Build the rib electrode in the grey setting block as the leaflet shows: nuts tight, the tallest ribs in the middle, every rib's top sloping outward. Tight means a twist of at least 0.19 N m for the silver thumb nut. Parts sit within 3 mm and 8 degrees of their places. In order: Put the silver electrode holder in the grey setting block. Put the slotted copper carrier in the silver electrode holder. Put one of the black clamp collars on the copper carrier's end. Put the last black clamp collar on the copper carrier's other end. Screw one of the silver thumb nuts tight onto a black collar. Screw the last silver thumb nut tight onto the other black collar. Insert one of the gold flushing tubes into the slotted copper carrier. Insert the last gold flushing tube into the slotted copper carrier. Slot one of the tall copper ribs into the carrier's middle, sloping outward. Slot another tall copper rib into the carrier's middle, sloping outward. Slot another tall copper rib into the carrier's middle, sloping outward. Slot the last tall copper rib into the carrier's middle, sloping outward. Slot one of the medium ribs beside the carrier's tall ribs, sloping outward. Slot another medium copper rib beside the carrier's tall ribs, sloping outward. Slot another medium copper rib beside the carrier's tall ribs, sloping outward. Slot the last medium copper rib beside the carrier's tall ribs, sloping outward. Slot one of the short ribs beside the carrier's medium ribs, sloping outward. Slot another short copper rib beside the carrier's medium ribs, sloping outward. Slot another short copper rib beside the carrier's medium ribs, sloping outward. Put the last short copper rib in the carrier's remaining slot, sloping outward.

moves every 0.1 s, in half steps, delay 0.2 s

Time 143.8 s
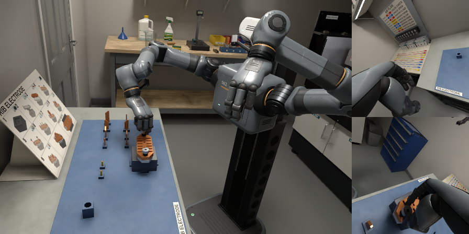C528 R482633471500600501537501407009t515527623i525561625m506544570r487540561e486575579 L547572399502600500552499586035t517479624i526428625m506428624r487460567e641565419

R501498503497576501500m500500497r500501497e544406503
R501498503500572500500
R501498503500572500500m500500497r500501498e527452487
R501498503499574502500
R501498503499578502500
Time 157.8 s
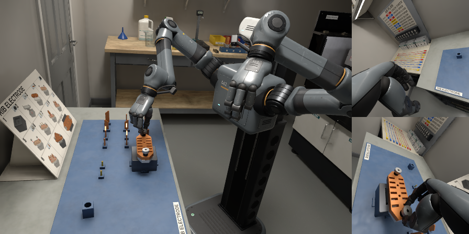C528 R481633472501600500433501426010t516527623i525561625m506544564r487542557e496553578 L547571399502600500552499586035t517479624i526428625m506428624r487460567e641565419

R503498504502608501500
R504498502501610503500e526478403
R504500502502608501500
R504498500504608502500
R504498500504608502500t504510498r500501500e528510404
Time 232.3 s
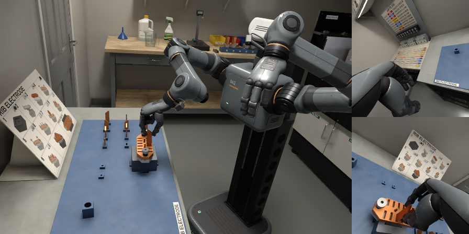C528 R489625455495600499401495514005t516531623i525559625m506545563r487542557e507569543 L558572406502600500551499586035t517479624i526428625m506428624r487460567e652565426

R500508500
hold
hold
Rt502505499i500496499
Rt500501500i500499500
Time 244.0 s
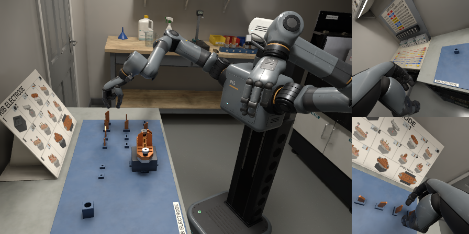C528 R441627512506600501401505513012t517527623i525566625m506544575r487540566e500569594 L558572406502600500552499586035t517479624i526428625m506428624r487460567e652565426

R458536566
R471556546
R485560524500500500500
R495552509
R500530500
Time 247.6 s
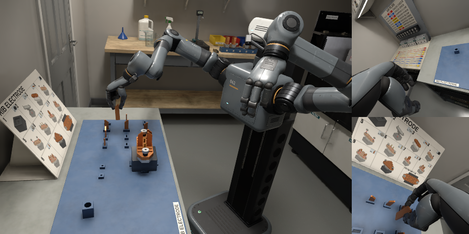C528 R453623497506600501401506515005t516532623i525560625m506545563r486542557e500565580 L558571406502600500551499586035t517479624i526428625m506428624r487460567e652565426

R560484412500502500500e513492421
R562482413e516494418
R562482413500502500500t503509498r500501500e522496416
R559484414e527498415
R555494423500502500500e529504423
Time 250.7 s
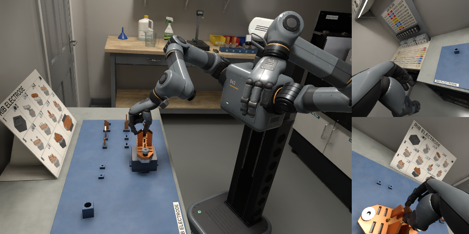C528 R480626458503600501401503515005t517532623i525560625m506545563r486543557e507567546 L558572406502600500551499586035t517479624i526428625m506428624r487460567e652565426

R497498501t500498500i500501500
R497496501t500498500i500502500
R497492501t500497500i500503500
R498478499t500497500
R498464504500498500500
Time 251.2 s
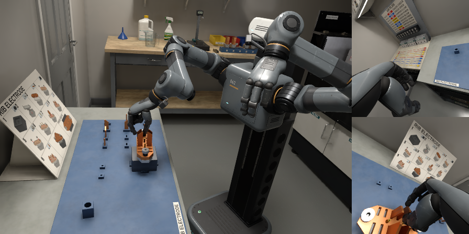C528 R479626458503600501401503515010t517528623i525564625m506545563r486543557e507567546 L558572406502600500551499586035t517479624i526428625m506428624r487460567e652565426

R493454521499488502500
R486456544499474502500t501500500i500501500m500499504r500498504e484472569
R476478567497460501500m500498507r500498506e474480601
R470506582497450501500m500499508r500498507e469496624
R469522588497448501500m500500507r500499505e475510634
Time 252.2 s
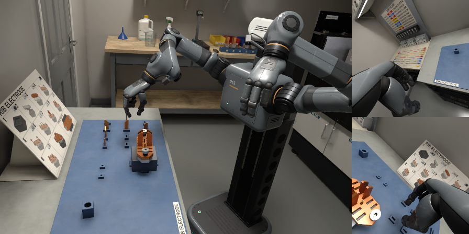C528 R469622487500600498412500453012t517526623i525566625m506543574r487540566e501567594 L558572406502600500552499586035t517479624i526428625m506428624r487460567e652565426

R468522587496448498500
R469522585496446498500
R469520585496446498500
R469522585496446498500
R469524585496446498500
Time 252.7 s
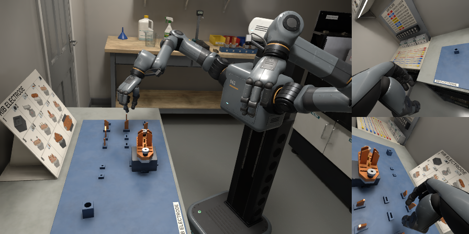C528 R460628512503600494449497414012t516526623i525566625m506544574r487540567e510572617 L558572406502600500552499586035t517479624i526428625m506428624r487460567e652565426

R471528580499448497500
R480546559499460497500
R488562536499474497500
R493564517
R497552505500496500500e491506491
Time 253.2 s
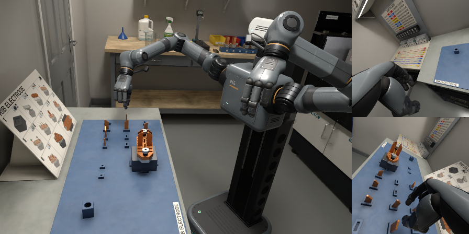C528 R454637529506600493484494401012t516526623i525566625m506544574r487540567e511577621 L558571406502600500552499586035t517479624i526428625m506428624r487460567e652565426

R502530501
hold
hold
hold
R500514500t501503500i500497500
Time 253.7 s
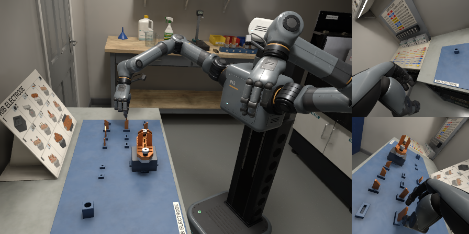C528 R453646530507600493487494401012t516526623i525566625m506544574r487540567e510578620 L558572406502600500551499586035t517479624i526428625m506428624r487460567e652565426

R500524500t500505500i499495500
R500520500i499495500
Rt500504500i500494500
Rt500499500
R500496500t501503499i500496498r500500499
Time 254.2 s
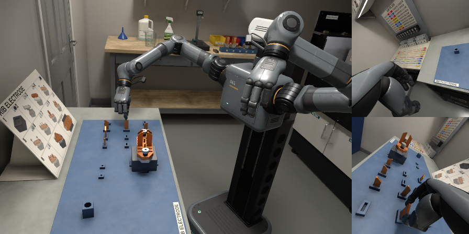C528 R453649531507600493487494401006t516530624i525562625m506544574r487540567e509579620 L558572406502600500552499586035t517479624i526428625m506428624r487460567e652565426

R500486500t501508498i499493497m500500497r500500497
R500476500t501511497i499493497
R501472498m500500497r500500497
R500474500i499492498m500500497r500500497
R500484500t502509498m500500497r500500497
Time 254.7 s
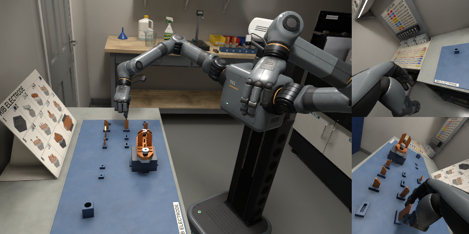C528 R453646531507600493487494401004t516531623i525559625m506544572r487540564e510578620 L558572406502600500552499586035t517479624i526428625m506428624r487460567e652565426

Ri499491497m500500497r500500497
R500500500501498498500
Rt503508498m500500497r500501497
hold
R501494498500502500500
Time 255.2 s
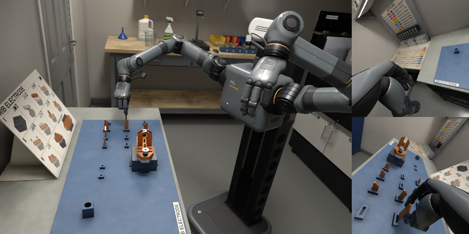C528 R453643530507600494488495401004t515531623i525559625m506544568r487540560e510577620 L558572406502600500551499586035t517479624i526428625m506428624r487460567e652565426

R505468491500506500500i499492497m500501498r500501498
R509442482499514502500
R521436464499528502500
R532442444500540500500
R535456435503546499500
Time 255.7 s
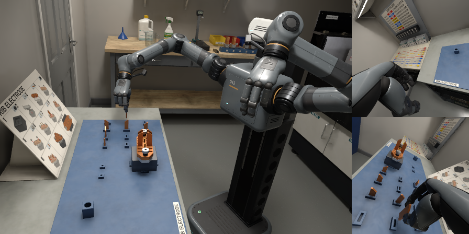C528 R455634526506600493477494403005t516531623i525559625m506545564r487542557e512575622 L558572406502600500552499586035t517479624i526428625m506428624r487460567e652565426

R536470431500550500500
R537478429499552502500e489484478
R538480432500550500500e482482466
R536482431498550499500e475484453
R536484431497550501500
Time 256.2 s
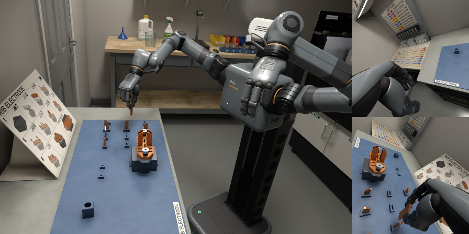C528 R465625508503600492437496423005t516531623i525559625m506545564r487542556e510571617 L558571406502600500551499586035t517479624i526428625m506428624r487460567e652565426

R536482428499550502500
R537480429499552502500
R536482431497552501500
R536482431497550501500
R536482431500550500500e492472387
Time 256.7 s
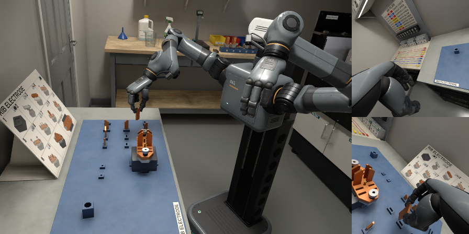C528 R474621491499600491410495456005t516531623i525559625m506545564r487542556e502567596 L558572406502600500551499586035t517479624i526428625m506428624r487460567e652565426

R536482431500550500500e503470379
R536482431500550500500e512478379
R537488434500548500500e520488381
R532510444500540500500e520500398
R522532458500530500500
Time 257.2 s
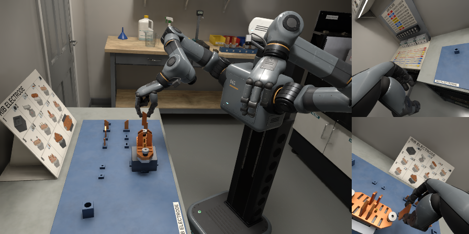C528 R484617473495600492400495501005t516531623i525559625m506545564r487542556e503561565 L558572406502600500551499586035t517479624i526428625m506428624r487460567e652565426

R512544477500516500500
R504542493499506502500
R499526502
R501510503
hold
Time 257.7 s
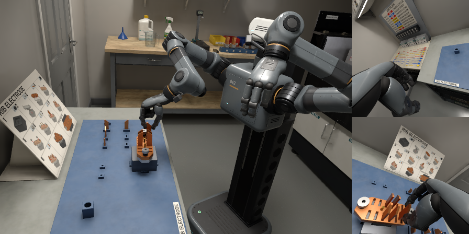C528 R488625465493600493402494521005t516531623i525559625m506545564r487542556e505565554 L558572406502600500551499586035t517479624i526428625m506428624r487460567e652565426

hold
hold
R499500497501498498500
R501504494501496498500
R502506492501496498500
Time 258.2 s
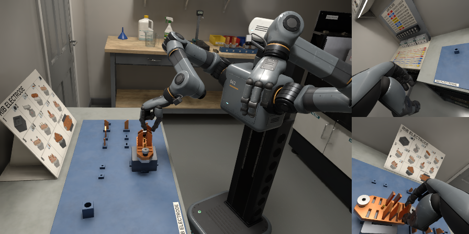C528 R488626465493600493402494520005t516531623i525559625m506545564r487542556e505565554 L558572406502600500552499586035t517479624i526428625m506428624r487460567e652565426

R501508494501496498500
R501508498
R500508500
R499510502
R500510500
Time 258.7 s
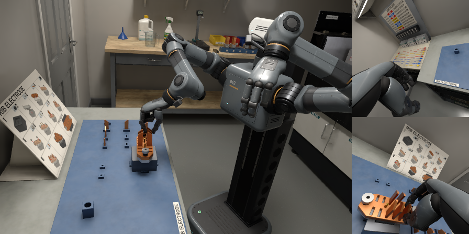C528 R488628464495600494402496517005t516531623i525559625m506545564r487542556e504566553 L558572406502600500551499586035t517479624i526428625m506428624r487460567e652565426

R500510500
R500510500
hold
hold
hold
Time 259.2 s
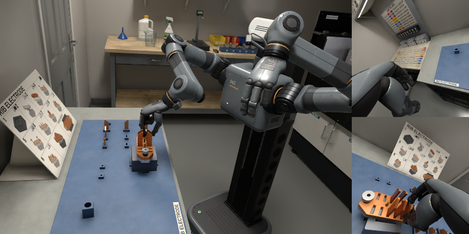C528 R488631464495600494402496517005t516531623i525559625m506545564r487542556e504567552 L558572406502600500551499586035t517479624i526428625m506428624r487460567e652565426

Rt501505499i499496499
Rt499500500i500499500
Rt500499500i500501500
Rt500498500i500501500
Rt501498500i500502500
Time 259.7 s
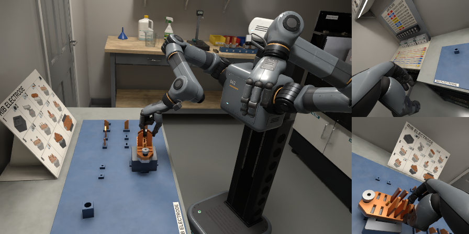C528 R488631464495600494402496517007t515530624i525561625m506545564r487542556e504567552 L558572406502600500551499586035t517479624i526428625m506428624r487460567e652565426

Rt500497500i500503500
Rt500497500
Rt500499500i500503500m500499504r500499504
Rt501500500m500499507r500499505
Ri500502500m500499507r500499505
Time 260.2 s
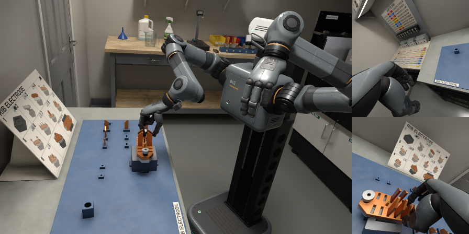C528 R488631464495600494402496517012t516526624i525564625m506544565r487542557e504567552 L558572406502600500551499586035t517479624i526428625m506428624r487460567e652565426

R500492500m500500506r500499506
R500476500r500499505
R495458509m500500503r500500504e505478516
R487446525498500499500e501472532
R473460547497498496500e491480556
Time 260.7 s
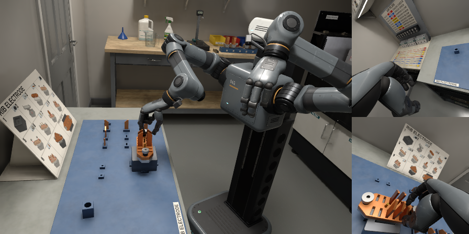C528 R487624465494600493402496517012t517527624i525566625m506543574r487540566e505565554 L558572406502600500551499586035t517479624i526428625m506428624r487460567e652565426

R459492569498498495500e482496577
R451518580497498494500e480508589
R449526584497496494500e483512593
R451524585497496494500
R452524583497498494500
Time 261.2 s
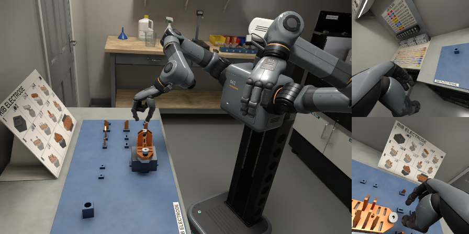C528 R477624482499600491401500515012t517527624i525566625m506543575r487540566e501564574 L558571406502600500552499586035t517479624i526428625m506428624r487460567e652565426

R452524583497498494500
R451526585498498495500
R451526585498498495500e515512578
R450526582497496494500
R458532571497496494500
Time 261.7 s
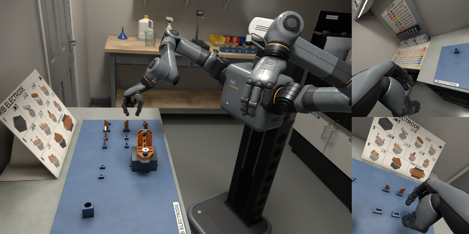C528 R464631504505599488401506512012t517527624i525566625m506543575r487540566e502569598 L558572406502600500551499586035t517479624i526428625m506428624r487460567e652565426

R470552552
R481560531
R492558511
R499540502500500500500
R502518501
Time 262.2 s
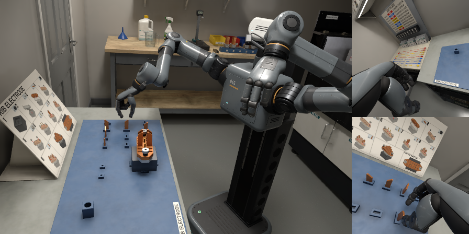C528 R457643516508599486401510510012t517527624i525566625m506543575r487540566e503574607 L558571406502600500552499586035t517479624i526428625m506428624r487460567e652565426

hold
hold
R500500500
R498508499t500505500i499494500
R500520500
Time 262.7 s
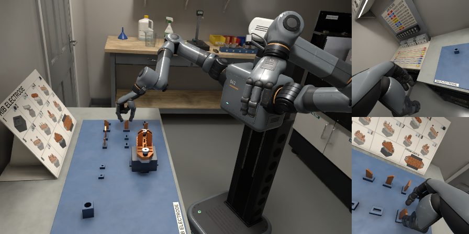C528 R457646516508599486401509510012t517527624i525566625m506543575r487540566e503575607 L558572406502600500551499586035t517479624i526428625m506428624r487460567e652565426

R500522500t500505500i499494500
R500512500t500502500i499494500
Rt501503499i500496498
Rt501507498i499493497m500500497r500500498
R500494500t501511497i499492496r500500497e503490499
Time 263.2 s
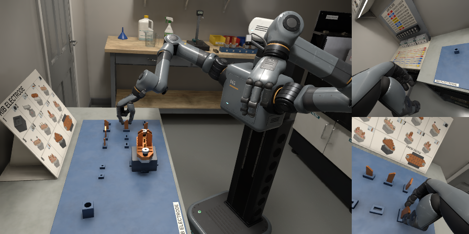C528 R457649516508599486401510510006t516530624i525560625m506543575r487540566e502576606 L558572406502600500551499586035t517479624i526428625m506428624r487460567e652565426

R500480500t501510497m500500497
R500470500m500500497r500500497
R502472501i499491497m500500497r500500497
R500480500t503508498m500500497
R500490500m500500497r500500497
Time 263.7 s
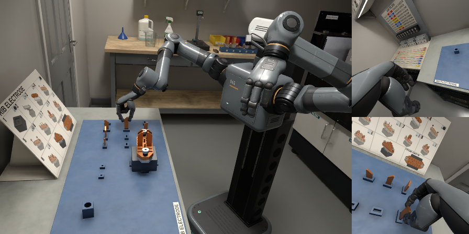C528 R457644516508599486401509510004t515532623i525560625m506543570r487541562e503574607 L558572406502600500551499586035t517479624i526428625m506428624r487460567e652565426

hold
Rm500500497r500501497
hold
R503482495
R505454487m500501498r500501499
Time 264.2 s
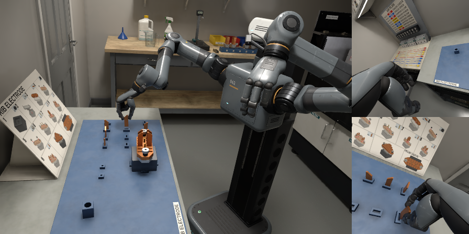C528 R457643516508599486401510510004t516531623i525560625m506544566r487541558e503574607 L558572406502600500552499586035t517479624i526428625m506428624r487460567e652565426

R510434472500502500500
R521434452
R528442434501502498500e491472445
R533454420501502498500e487474430
R534462414501504498500e487478421
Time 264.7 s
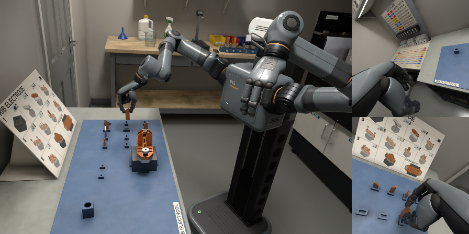C528 R461629506508599486401510512005t516531623i525560625m506544564r487542557e502568600 L558571406502600500551499586035t517479624i526428625m506428624r487460567e652565426

R536468410e490482416
R537470409500502500500e496486414
R537472409500504500500e501488412
R536472410e507488411
R538470411498502499500e513490412
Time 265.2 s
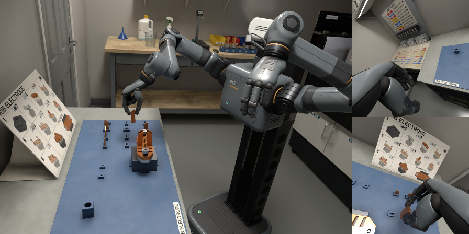C528 R471620482509599487402511515005t516531623i525560625m506544564r487542557e501564577 L558572406502600500551499586035t517479624i526428625m506428624r487460567e652565426

R534488423498502499500e513498423
R525520441500502500500
R514542465500502500500
R505546487
R501534498
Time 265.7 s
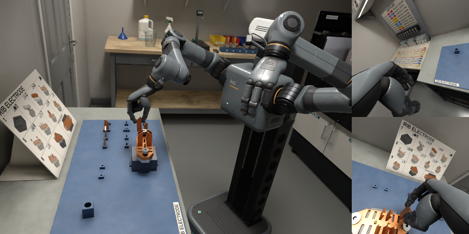C528 R479621464509599487402512517005t516531623i525560625m506544564r487542557e503565559 L558572406502600500551499586035t517479624i526428625m506428624r487460567e652565426

hold
R502502501
hold
hold
R498500499
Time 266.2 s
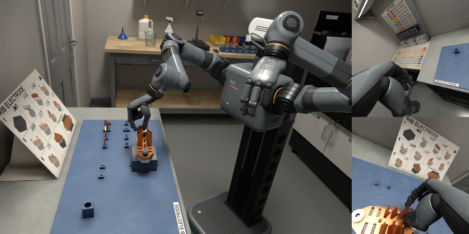C528 R479626464509599486402512517005t516531623i525560625m506544564r487542557e502567558 L558572406502600500552499586035t517479624i526428625m506428624r487460567e652565426

R500502496500498500500
R502506492
R504508493
R502510496499500502500
R502510501500500504500
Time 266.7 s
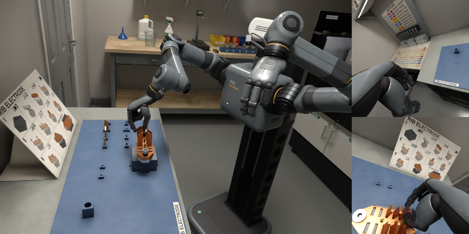C528 R479627462510599486402512516005t516531623i525560625m506544564r487542557e502567557 L558572406502600500552499586035t517479624i526428625m506428624r487460567e652565426

R502510501500500504500
R504510502500500504500
R502510501
hold
hold
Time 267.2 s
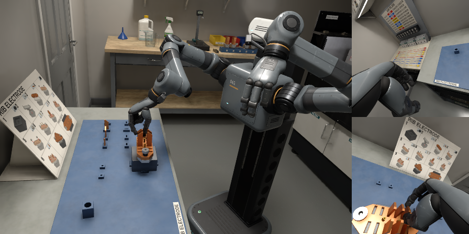C528 R479630462506599486402508516005t516531623i525560625m506544564r487542557e502568557 L558572406502600500551499586035t517479624i526428625m506428624r487460567e652565426

hold
Rt501504499i499495499
R498498499t500499500i500499500
Ri500501500
R497498501t500499500i500502500
R497498501t500498500i500502500
